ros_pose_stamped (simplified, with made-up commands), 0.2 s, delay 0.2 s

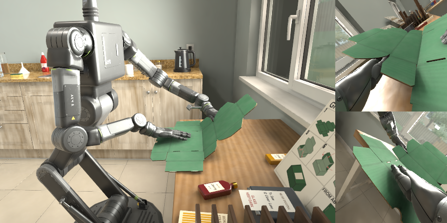R 301 56 715, 26 15 -96, 82 48 30, 34, tips 55 104 74, 26 147 92, 4 159 95, -19 149 93, -40 123 86. L 534 197 751, 29 -37 -88, -56 68 -47, 30, tips 54 -104 75, 27 -144 96, 4 -153 102, -18 -145 97, -39 -120 89. Base. Camera 525 -955 1216, -21 93 -29, 98 21 -3
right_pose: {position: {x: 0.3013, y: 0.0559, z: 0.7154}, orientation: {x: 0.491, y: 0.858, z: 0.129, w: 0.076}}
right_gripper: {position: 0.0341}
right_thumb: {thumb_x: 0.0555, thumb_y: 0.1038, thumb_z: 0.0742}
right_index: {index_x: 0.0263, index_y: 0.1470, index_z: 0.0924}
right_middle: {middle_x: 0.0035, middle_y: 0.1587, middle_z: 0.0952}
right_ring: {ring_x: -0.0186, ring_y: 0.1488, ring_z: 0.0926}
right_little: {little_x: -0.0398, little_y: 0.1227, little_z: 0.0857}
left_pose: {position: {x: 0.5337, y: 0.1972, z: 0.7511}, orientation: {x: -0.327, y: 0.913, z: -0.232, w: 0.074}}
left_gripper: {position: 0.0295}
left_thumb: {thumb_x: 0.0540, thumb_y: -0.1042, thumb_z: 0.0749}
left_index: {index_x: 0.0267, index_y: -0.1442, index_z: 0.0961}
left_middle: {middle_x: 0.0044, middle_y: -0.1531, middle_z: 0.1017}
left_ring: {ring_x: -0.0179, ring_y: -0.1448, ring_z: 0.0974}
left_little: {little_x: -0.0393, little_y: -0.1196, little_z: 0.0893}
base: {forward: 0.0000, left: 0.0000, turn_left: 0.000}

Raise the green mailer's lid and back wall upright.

right_pose: {position: {x: 0.2981, y: 0.0539, z: 0.7037}, orientation: {x: 0.493, y: 0.862, z: 0.102, w: 0.058}}
right_gripper: {position: 0.0176}
right_thumb: {thumb_x: 0.0561, thumb_y: 0.1039, thumb_z: 0.0742}
right_index: {index_x: 0.0271, index_y: 0.1401, index_z: 0.1004}
right_middle: {middle_x: 0.0053, middle_y: 0.1495, middle_z: 0.1056}
right_ring: {ring_x: -0.0167, ring_y: 0.1411, ring_z: 0.1012}
right_little: {little_x: -0.0401, little_y: 0.1234, little_z: 0.0831}
left_pose: {position: {x: 0.4947, y: 0.1822, z: 0.7839}, orientation: {x: -0.265, y: 0.939, z: -0.213, w: -0.062}}
left_gripper: {position: 0.0291}
left_thumb: {thumb_x: 0.0557, thumb_y: -0.1041, thumb_z: 0.0741}
left_index: {index_x: 0.0267, index_y: -0.1442, index_z: 0.0959}
left_middle: {middle_x: 0.0044, middle_y: -0.1538, middle_z: 0.1009}
left_ring: {ring_x: -0.0178, ring_y: -0.1444, ring_z: 0.0977}
left_little: {little_x: -0.0402, little_y: -0.1228, little_z: 0.0852}
base: {forward: 0.0001, left: -0.0002, turn_left: 0.000}
